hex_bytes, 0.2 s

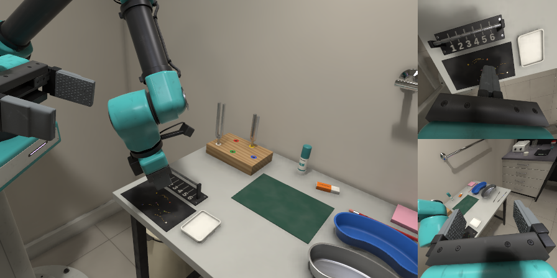R -172 141 332, 97 23 -6, -6 0 -100, 94. L -86 409 534, 28 95 13, 40 1 -92, 0. Camera 480, 3 47 88, 100 -6 0

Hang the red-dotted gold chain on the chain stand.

8007FF8008008008000008128068217BE8018DBE77
